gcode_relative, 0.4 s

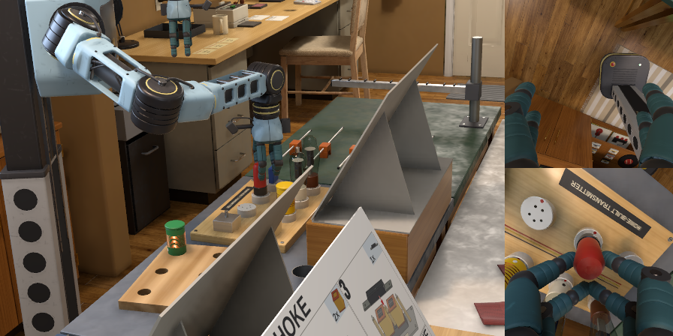R 482 -176 91, -2 1 -100, -11 99 2, 21, tips 18 -18 129, 19 19 130, -19 5 126, -19 -5 126. L 271 342 284, 0 0 -100, 1 -100 0, 112, tips 19 66 131, 19 -66 131, -19 -66 131, -19 66 131. Base. Camera 437 -1952 754, 1 94 -34, 100 -2 -5

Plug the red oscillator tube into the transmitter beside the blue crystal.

T1 G91 G1 X0.8 Y0.5 Z11.8 A0.0 B0.0 C0.0 S6.4
T2 G91 G1 X3.0 Y-0.7 Z1.2 A0.0 B0.1 C0.0 S111.7
